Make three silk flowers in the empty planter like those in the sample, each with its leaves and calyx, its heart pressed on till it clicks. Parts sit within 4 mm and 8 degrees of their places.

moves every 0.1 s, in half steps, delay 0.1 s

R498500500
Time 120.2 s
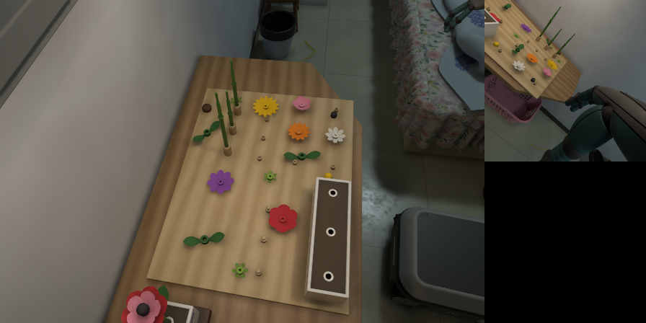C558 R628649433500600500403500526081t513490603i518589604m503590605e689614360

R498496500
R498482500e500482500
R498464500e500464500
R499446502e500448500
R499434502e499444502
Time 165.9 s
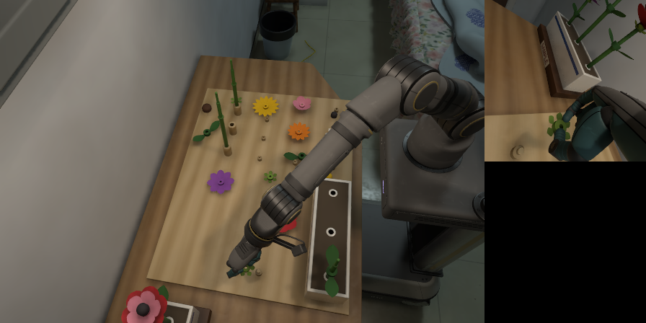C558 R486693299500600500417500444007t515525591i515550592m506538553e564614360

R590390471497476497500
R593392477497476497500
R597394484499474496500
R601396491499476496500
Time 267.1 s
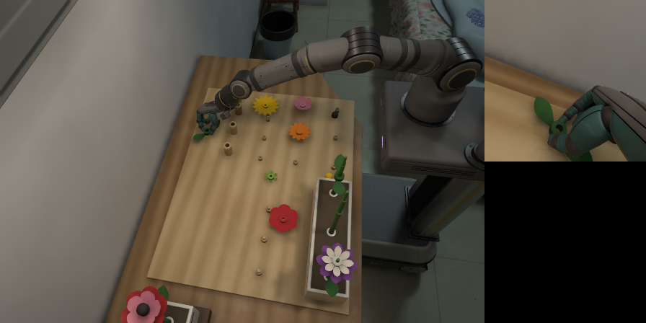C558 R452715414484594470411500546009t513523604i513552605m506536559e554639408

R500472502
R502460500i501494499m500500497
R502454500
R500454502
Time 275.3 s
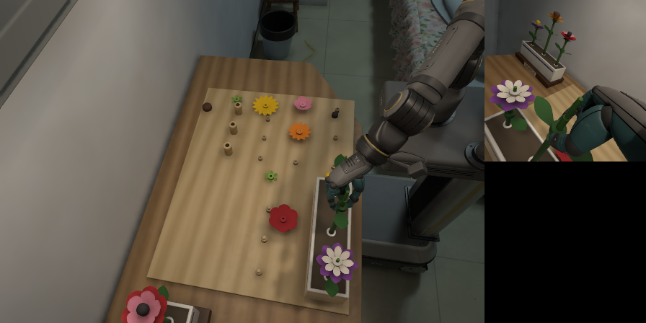C558 R534664322502594467401498486009t513523604i513552606m506538554e607596400

R499518502t500501500i500498500e503502489
Rt500499500i500501500
Rt500499500i500501500
Rt500498500i500502500
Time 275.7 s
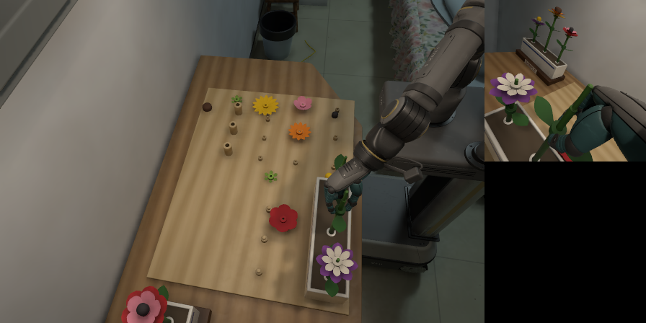C558 R534666322502594467401498486012t513521604i513554606m506538554e607596399

Rt500498500i500502500
Rt500495500i500506500m500500501
Rt500496500i500506499m500500502
Rt500499500m500499506
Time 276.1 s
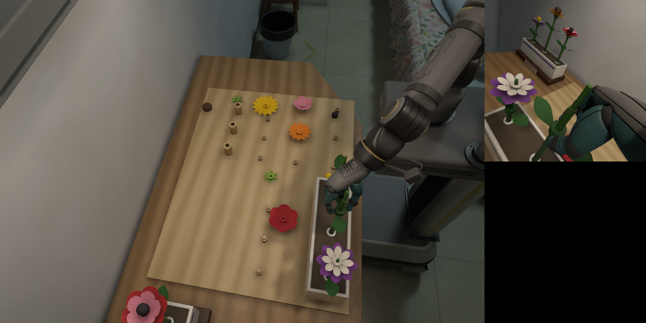C558 R534666322502594467401498486018t513518604i513558606m506538555e607596399

Rm500499506
hold
Rm499500503
hold
hold
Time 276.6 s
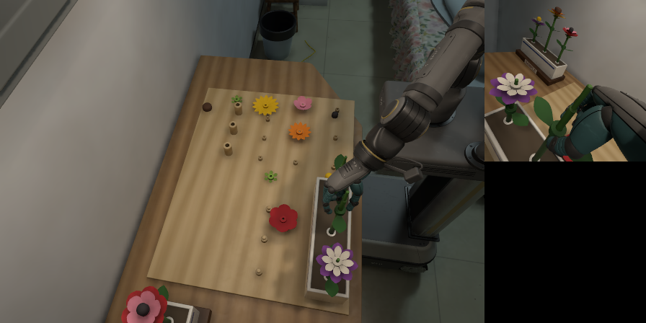C558 R534666322502594467401497486018t513519604i513561605m505536562e607596399

R500488502
R500472502
R499442502
R499418504
R499400504
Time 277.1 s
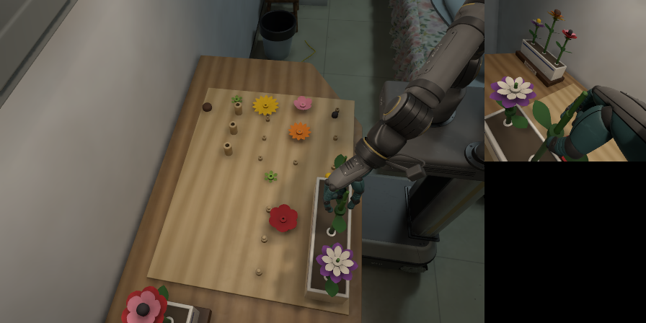C558 R534659322502594467401497486018t513519604i513561605m505536562e608595401

R500398502
R499414502
R499438502
R499466502
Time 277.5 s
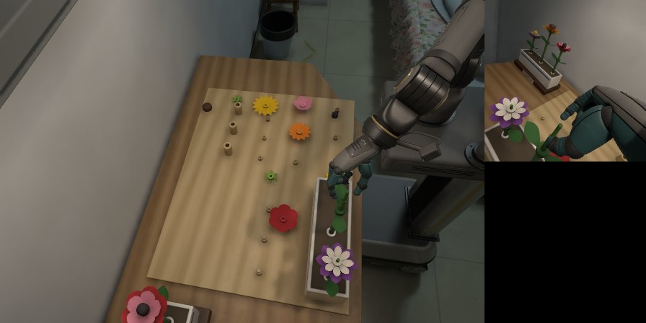C558 R534644322502594467401497486018t513519604i513561605m505536562e609595404

hold
hold
hold
Rt500499500
Rt500496501i499504501
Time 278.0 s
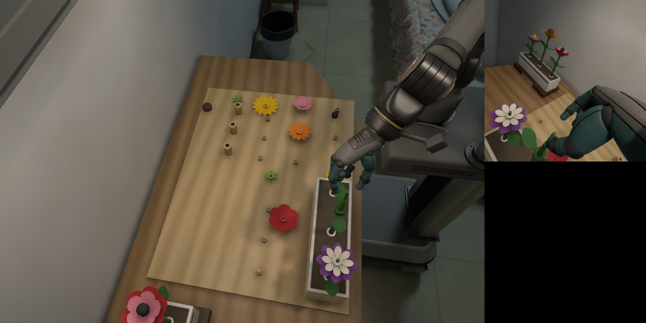C558 R534642322502594467401498486019t513518604i513562605m505536562e609595404

Rt500488502i499513502
Rt500479501i500522500
Rt500476499i500523498
Rt500482497
hold
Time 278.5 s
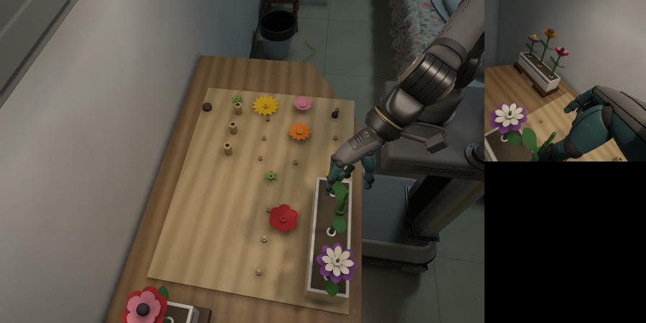C558 R534642322502594467401498486056t513493604i512587605m505537562e609595404

hold
hold
hold
R499486502t500507501i500498501
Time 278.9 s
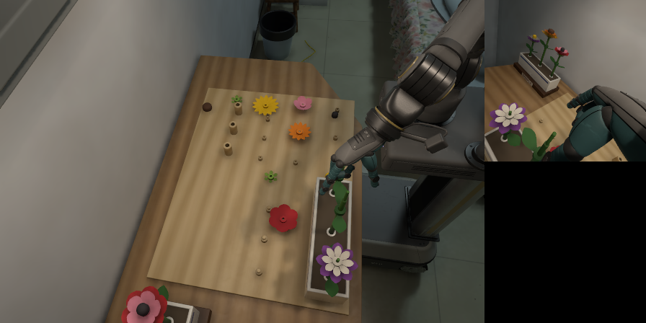C558 R534642322502594467401498486060t513490603i512588604m505537562e609595404

R495472505502502500500t500511498i500493501
R479460514t500514493i500489496
R461460526506504500500t500514487i500488491
R437484545508506500500t500510489i500491489
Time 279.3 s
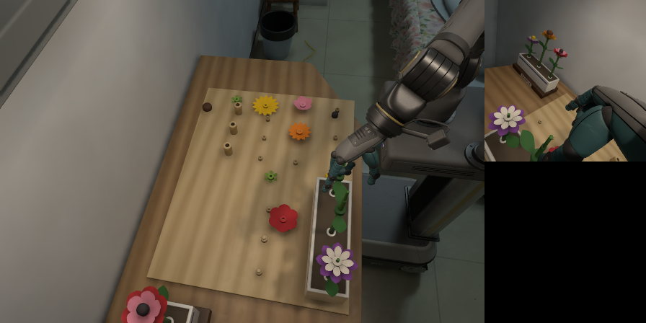C558 R532637323502595468401498487038t512505598i512575603m505537562e608595403

R420516559511508501500t501511493i500491489
R415550571511508501500t502510497i501490494
R418570576513510501500i501490497
R427584578515510500500t501506499i501494499
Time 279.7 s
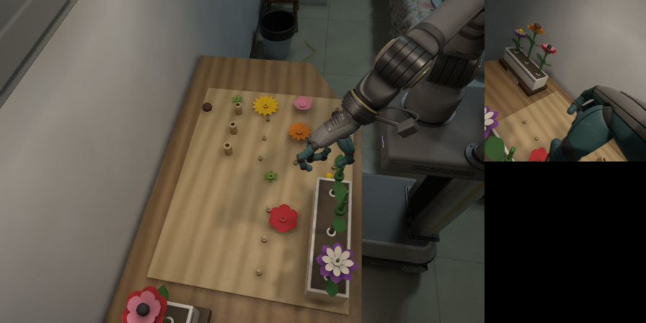C558 R519643334500597474400498491021t514517591i513564592m505537562e605596401

R433592580516512500500t500503500i501494500
R441596579516510500500
R446598579516512500500
R454602580515512500500t500501500
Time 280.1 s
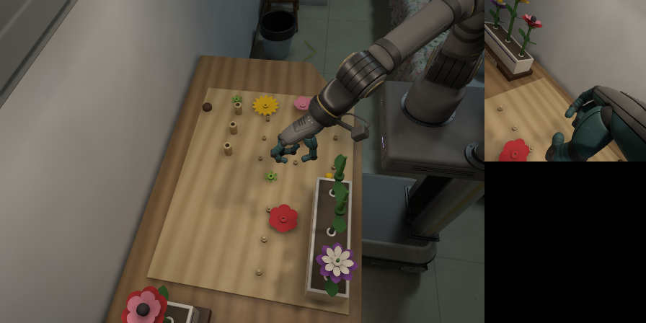C558 R509658347500599483400499497015t514520591i514558592m505537562e601597398

R460606578515512500500t500500499i500497499m500500499
R465608577515510500500i500500499m501500500e473518467
R469610576514510499500t500501500
R476614570514510499500t500501500i500501500m500500501
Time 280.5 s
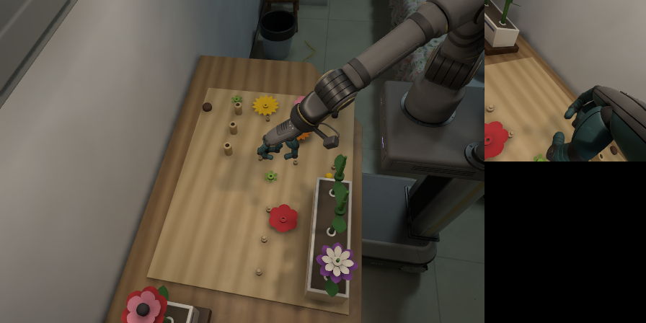C558 R503674358499600491400499503014t514520590i514557591m505536562e596600393

R481618563514510499500
R488618550512508499500
R492612535510506500500
R495588522
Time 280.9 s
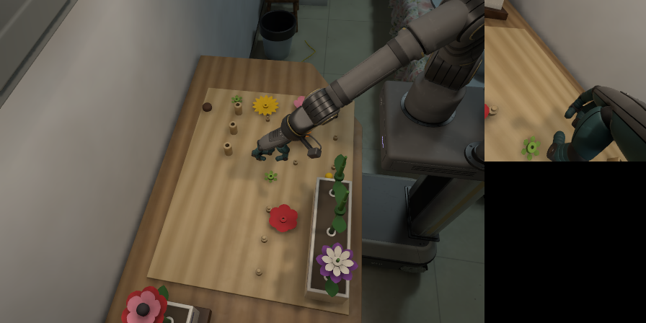C558 R500694368500600498400500508013t514522590i514558591m505536563e590606386

R499562511
R499532504
R500514502
hold
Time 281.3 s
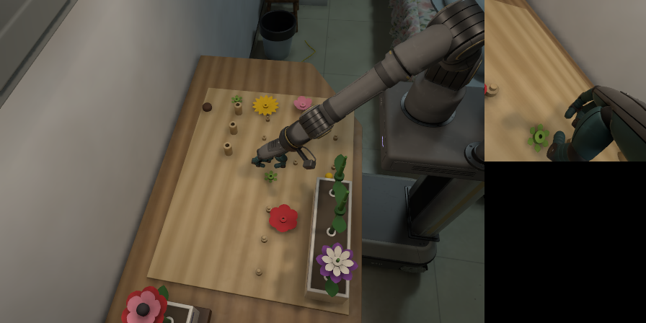C558 R500704370500600500400500509013t514522590i514558591m505536563e587609382

hold
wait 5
R500512502500502500500
R502528501
R503550503
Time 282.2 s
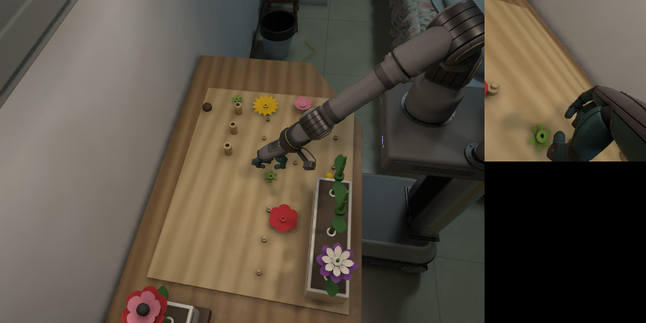C558 R500705370500600500400500510013t514522590i514558591m505536563e587610381

R503560503
R501558504
R501544504
R500526502
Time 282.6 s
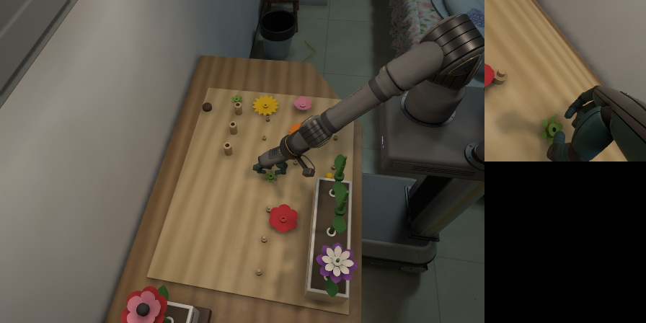C558 R500715370500600501401500510013t514522590i514558591m505536563e584615377

hold
hold
hold
R499498502t501502500i500498500
Rt501505500i501495500
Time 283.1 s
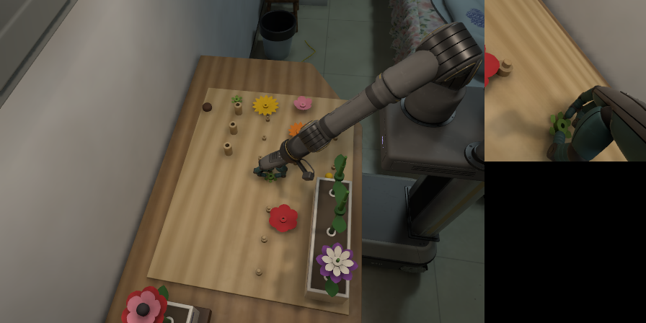C558 R501717370500600500401500510013t514522590i514558591m505536563e583616377

hold
Ri500495500
Ri500495500
Rt500501500i500495500
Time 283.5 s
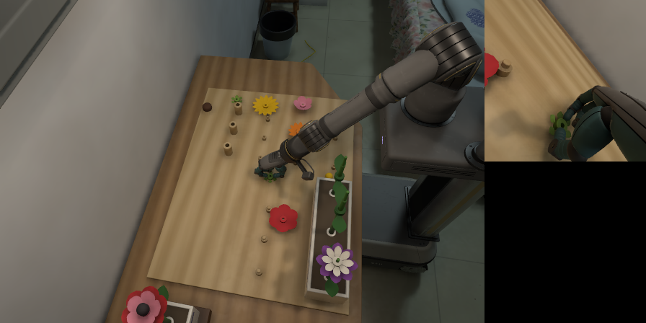C558 R500717370500600500400500510006t515526590i515552592m505536563e583616377

Rt500499499i500499499m500500499
Rt500502498i500498498m500500497
Rt500503498
R500490502i500498499m500500497
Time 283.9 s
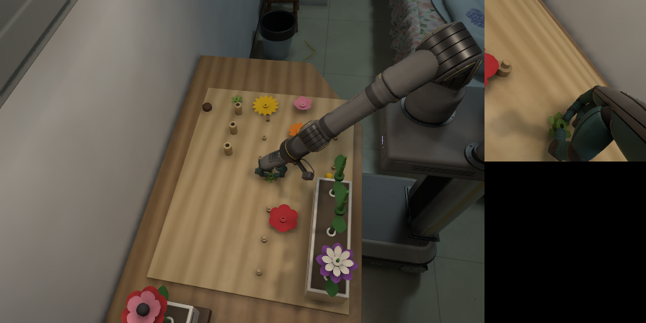C558 R500717370500600500401500510006t515525590i515552591m505536560e583616377

R500480502t500502500i500498500m500500497
R500464502
R500456502m500500498
R499454502i500497499
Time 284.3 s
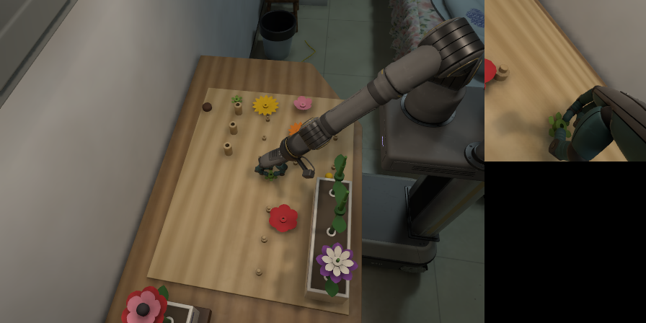C558 R500711370500600500401500510006t514525590i515551592m505537557e585613379

R499458502
R499472502
R500484502
hold
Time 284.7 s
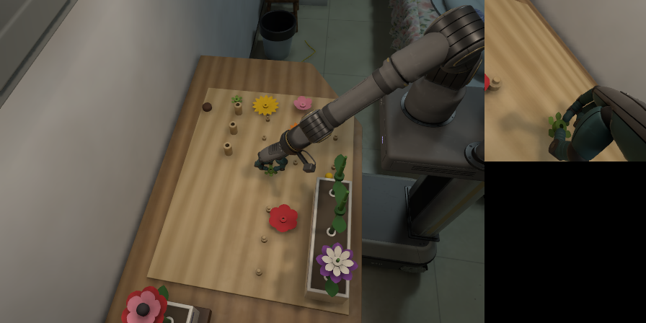C558 R500707371500600500400500510006t514525591i515551592m505536557e587611381

Rt501503499
hold
hold
R498488499
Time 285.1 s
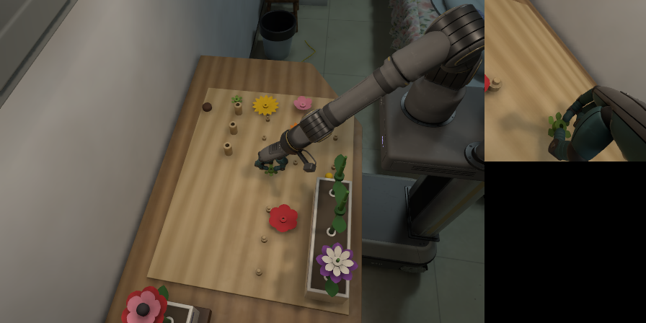C558 R501707370500600500401500510006t515525591i515551592m505536557e587610381

R496470491498502500500
R494442475498504500500
R494416460
R502394448498506500500
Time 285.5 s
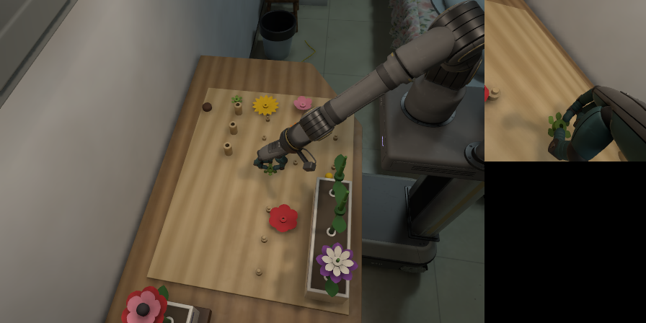C558 R500697366500600500401500512006t515525591i515551592m505536557e589608382

R510384442498508500500
R524378440498508500500
R535378444498510500500
R550378451498508500500
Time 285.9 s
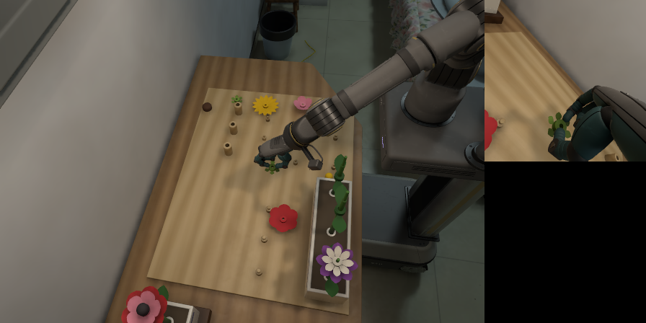C558 R502680357499600499401499516006t515525591i515551592m505536557e596604385

R560382458498510500500t500504499
R572386466498510500500t500504498i501496498m500501499
R582392473498510500500t500505498m500501498
R592398481498508500500i501495498
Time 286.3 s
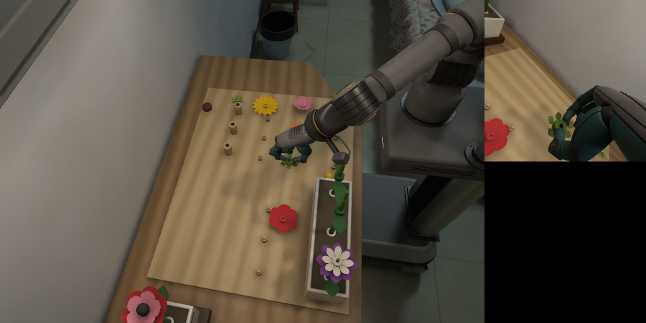C558 R515658349498600497403499522006t515525591i515551592m505537555e605599391

R600406487498508500500m500500498
R604418497500508500500m500500498
R603434501500508500500
R584462506
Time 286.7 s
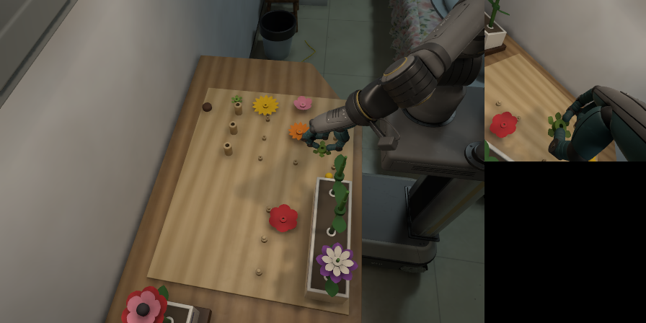C558 R532645348497600496404498527006t515525591i515551592m505537553e610595404

R561490505
R534516506
R516528504
R503524503
